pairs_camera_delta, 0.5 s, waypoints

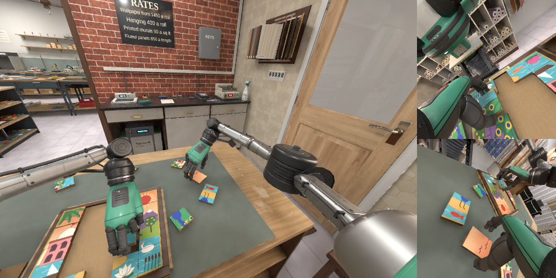R -55 145 618, -19 82 54, -59 35 -73, 73, tips 15 3 124, 24 91 126, 7 91 125, -10 40 66, -21 39 60. L -219 249 361, -6 90 44, -41 -42 81, 52, tips 15 -13 124, 24 -80 125, 6 -80 125, -10 -43 57, -22 -42 51. Base. Camera 467, 5 -88 -47

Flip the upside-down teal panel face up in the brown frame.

R: position x=+0 y=+1 z=+1 rotation rx=+0.2 ry=+0.1 rz=-0.1 grip=+1 thumb thumb_x=+0 thumb_y=-1 thumb_z=+0 index index_x=+0 index_y=+0 index_z=+0 middle middle_x=+0 middle_y=+0 middle_z=+0 ring ring_x=+0 ring_y=+0 ring_z=-1 little little_x=+0 little_y=+0 little_z=+0 | L: position x=+1 y=+13 z=+6 rotation rx=+1.4 ry=+2.5 rz=+0.8 grip=-15 thumb thumb_x=+0 thumb_y=-8 thumb_z=+0 index index_x=+0 index_y=+4 index_z=-1 middle middle_x=+0 middle_y=+4 middle_z=-1 ring ring_x=+0 ring_y=+0 ring_z=+0 little little_x=+0 little_y=+0 little_z=+0 | base forward=+0 left=+0 turn_left=+0.0
